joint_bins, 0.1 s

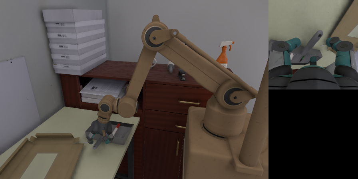R joints -5 56 160 -1 73 3, 608 42 94, 29 0 -96, 96 3 29, 72, tips 0 -47 120, 40 23 120, -40 23 120. Torso joints 169. Camera 222 723 699, 25 -88 -40, -96 -27 0

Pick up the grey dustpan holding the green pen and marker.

127 134 120 122 141 132 140 128 128 128 128 128 128 128 128 128 128
